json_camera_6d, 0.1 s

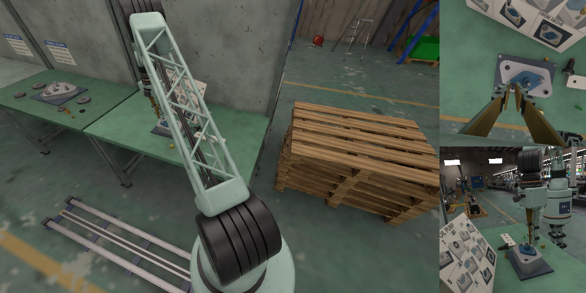R -405 -212 1215, 1 70 71, 94 24 -25, 14. Base. Camera 859, 0 -70 -72
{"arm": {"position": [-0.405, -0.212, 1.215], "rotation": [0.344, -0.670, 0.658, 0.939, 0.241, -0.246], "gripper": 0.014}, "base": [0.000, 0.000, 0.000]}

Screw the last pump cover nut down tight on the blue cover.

{"arm": {"position": [-0.405, -0.208, 1.220], "rotation": [0.344, -0.680, 0.648, 0.939, 0.245, -0.241], "gripper": 0.000}, "base": [0.000, 0.000, 0.000]}
